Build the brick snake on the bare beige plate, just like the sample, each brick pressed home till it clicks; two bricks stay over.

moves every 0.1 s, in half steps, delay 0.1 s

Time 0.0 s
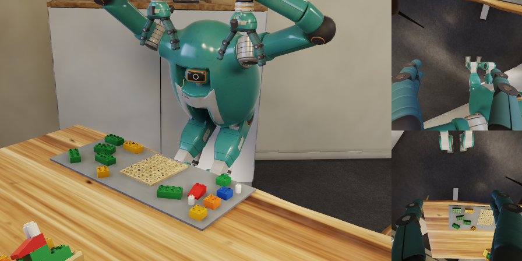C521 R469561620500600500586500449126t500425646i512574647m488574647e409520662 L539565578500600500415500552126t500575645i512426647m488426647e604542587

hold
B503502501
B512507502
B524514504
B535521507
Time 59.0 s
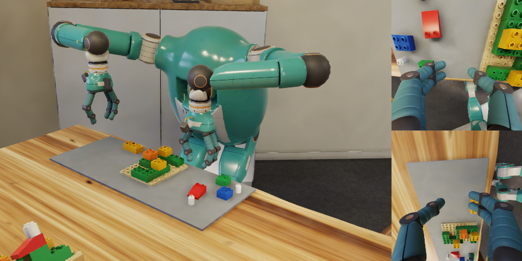C521 R429610554500600500561500580045t500469645i512530647m488530646e385554615 L509624508500600500419500559041t500530645i512472646m488471646e582560515

L562506469
L542506480501500499500
L520502489
hold
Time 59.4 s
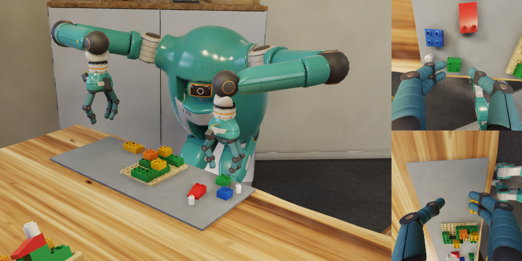C521 R429610554500600500561500580045t500469645i512530647m488530646e385554615 L523625502500600500419500559041t500530645i512472646m488471646e594558520

hold
L500500500
L500502500
L500518503
L500536506500498500500
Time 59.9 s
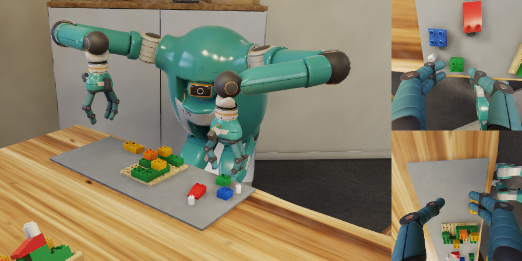C521 R429610554500600500561500580045t500469645i512530647m488530646e385554615 L524625501500600500419500559041t500530645i512472646m488471646e595558520

L500536503
L499526501
L500514500
L500504500
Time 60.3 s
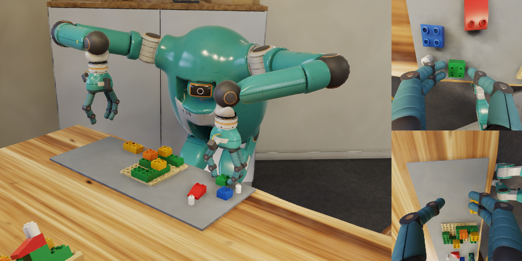C521 R429610554500600500560500580045t500469645i512530647m488530646e385554615 L524632502500600500419500558041t500530645i512472646m488471646e594561519

hold
Lt500497500i500503500m500503500
Lt500496500i500504500m500504500
Lm500504500
Lt500496500i500504500m500504500
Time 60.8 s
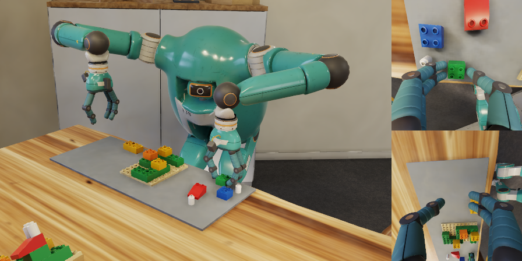C521 R429610554500600500561500580045t500469645i512530647m488530646e385554615 L524633502500600500419500558036t500527645i512474646m488474646e594561519

Lt500496501i500504501m500504501
Lt500496501m500504501
Lt500499500i500504500m500505500
Lt500497499i500503499m500503499
Lt500491497i500507498m500507498
Lt500485494i500510496m500510496
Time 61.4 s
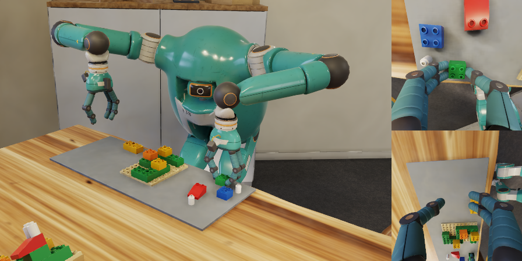C521 R429610554500600500561500580045t500469645i512530647m488530646e385554615 L524633502500600500419500558029t500524646i512478647m488478647e594561519

L500498500t500484494i500510496m500511496
L500482500i500512496m500512496
L497462500t500485495
L482442501
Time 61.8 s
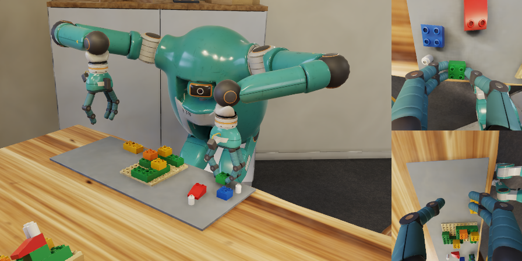C521 R429610554500600500561500580045t500469645i512530647m488530646e385554615 L524630502500600500419500558026t500522645i512479646m488479646e594561519

L465436503
L436452505500502500500e444484481
L411476507e417496474
L398492508e407502475
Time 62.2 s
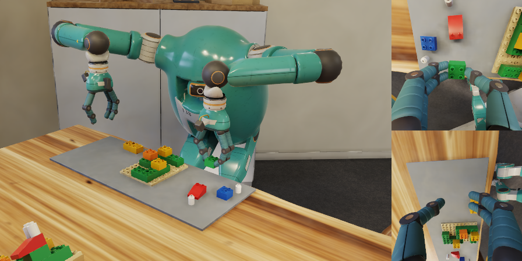C521 R429610554500600500561500580045t500469645i512530647m488530646e385554615 L513619503500600500419500559026t500522645i512479646m488479646e588557517

L398500511500502500500
L398500511
L398502511
L398502508500502500500
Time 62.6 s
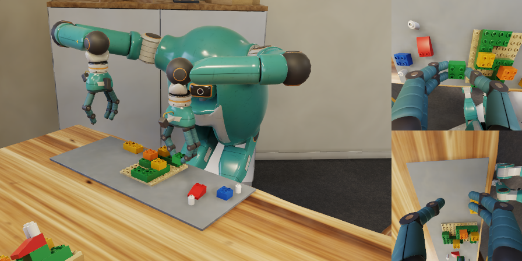C521 R429610554500600500561500580045t500469645i512530647m488530646e385554615 L490618505501600500420500560026t500522645i512479646m488479646e566558513

L399502510
L408506510500502503500
L421512509
L450520506
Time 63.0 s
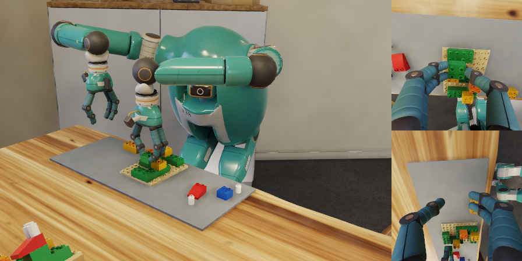C521 R429610554500600500561500580045t500469645i512530647m488530646e385554615 L469619506500600501421500561026t500522645i512479646m488479646e545561514

L479526501
L496520498
hold
hold
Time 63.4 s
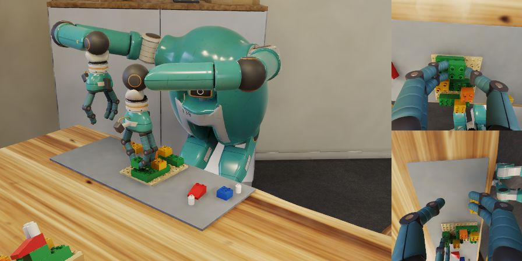C521 R429610554500600500560500580045t500469645i512530647m488530646e385554615 L464623507500600500421500561026t500522645i512479646m488479646e538564515

hold
L500506500499500499500
L497510500
L497510500499500499500
L500508500
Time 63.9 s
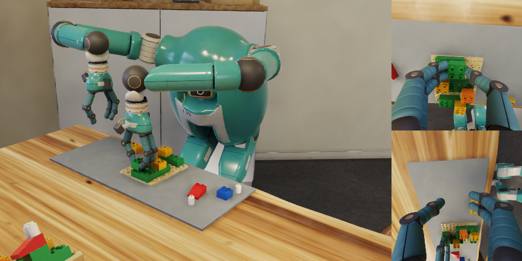C521 R429610554500600500561500580045t500469645i512530647m488530646e385554615 L464624507500600500421501561026t500522645i512479646m488479646e537564515

hold
hold
L500508500t500482493i500514496m500515495
L500514500500500497500t500472487i500522492m500523491
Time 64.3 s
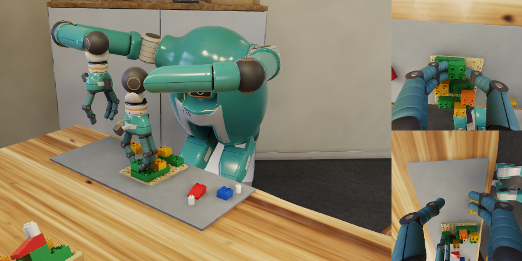C521 R429610554500600500561500580045t500469645i512530647m488530646e385554615 L464625507501600499421501561026t500522645i512479646m488479646e537565515

L500518500t500469485i500524491m500525490
L500524500
L500526500i500525490
L500524500
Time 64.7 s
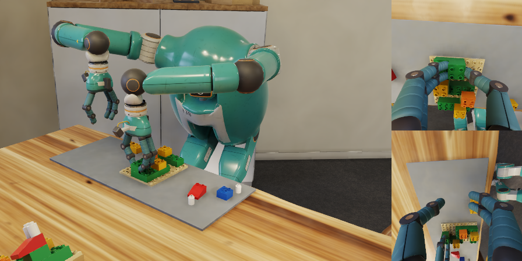C521 R429610554500600500561500580045t500469645i512530647m488530646e385554615 L464627507502600499421502561025t500521644i512479646m488479646e536565516

hold
L501524499
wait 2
L500512500
L500502500500500500500t500477490i500519494m500519494
L500500500t500492497i500507498m500507498
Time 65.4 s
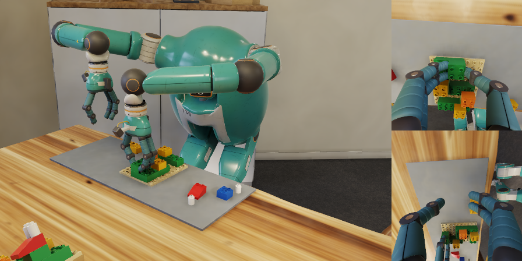C521 R429610554500600500561500580045t500469645i512530647m488530646e385554615 L464626507502600499421502561025t500521644i512479646m488479646e536565516

Lt500501500i500499500m500499500
Lt500502500i500498500m500498500
Lt500502500i500497500m500497500
Lt500503500i500497500m500497500
hold
Lm500498500
hold
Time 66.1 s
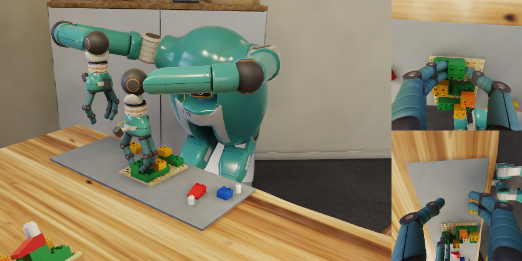C521 R429610554500600500561500580045t500469645i512530647m488530646e385554615 L464626507501600499421502561035t500526645i512474646m488474646e537565515

Li500499500m500499500
L500496500t500501500m500499500
L500480500
L506466497t500502500i500499500m500499500
L533472483500498500500t500502501i500498500m500499500e531480492
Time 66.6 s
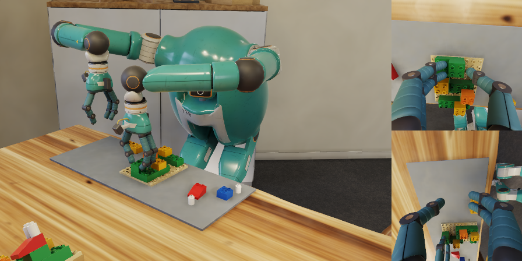C521 R429610554500600500561500580045t500469645i512530647m488530646e385554615 L464624507501600498421502561037t500527645i512473646m488473647e537564516

L565486467500494500500m500499500e564482486
L585500459501492501500m500499500
L593508456501490501500t500501500
L595514458503490500500
